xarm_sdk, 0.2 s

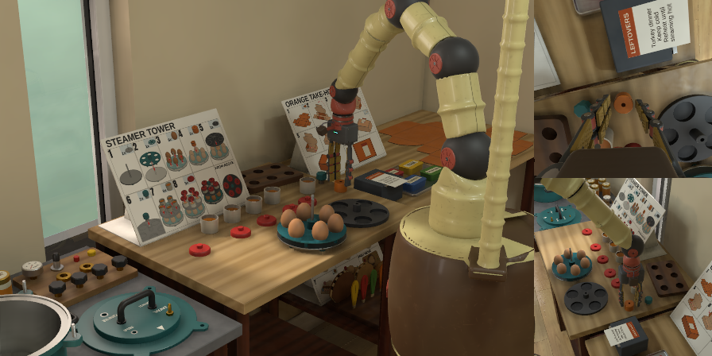R 400 -465 45, 0 0 -100, -77 64 1, 50. Base. Camera 75 1824 928, 22 -91 -36, -97 -24 0
arm.set_servo_cartesian([399.6, -465.2, 45.3, 179.7, -0.1, -129.7])
arm.set_gripper_position(322)
base.move(0.0, 0.0, 0.0)

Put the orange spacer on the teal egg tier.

arm.set_servo_cartesian([399.1, -464.7, 33.6, 179.8, -0.1, -129.7])
base.move(0.0, -0.1, 0.0)
